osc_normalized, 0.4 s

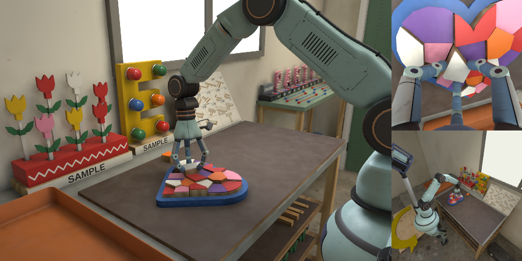R 515 28 76, -14 8 -99, -71 68 16, 42, tips 0 -28 147, 26 15 146, -25 15 146. Base. Camera -70 700 481, 61 -73 -31, -77 -64 -2

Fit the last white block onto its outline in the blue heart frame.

[0.001, 0.001, -0.053, 0.000, 0.000, 0.000, 0.62, 0.000, -0.005, 0.006, 0.000, 0.000, 0.000, 0.000, 0.000, 0.000, 0.000, 0.000, 0.000]
